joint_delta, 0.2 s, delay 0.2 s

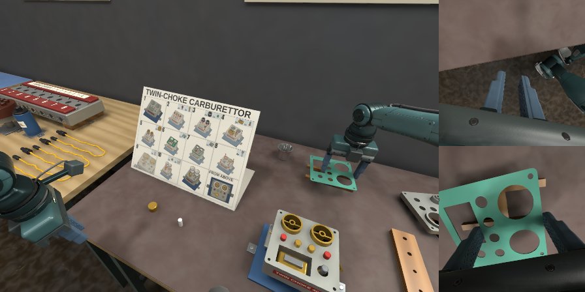R joints 92 42 -113 53 105 -73 28, 585 -395 59, 1 1 -100, -33 -94 -1, 86. L joints 86 85 -94 131 85 -72 -3, 346 304 108, 13 -16 -98, -75 -66 1, 20. Torso joints 373. Base. Head 0 37. Camera 116 0 516, 80 0 -60, 0 -100 0

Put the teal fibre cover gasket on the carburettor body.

R624598466797462470465497 L500499500499500499500500 B500500500
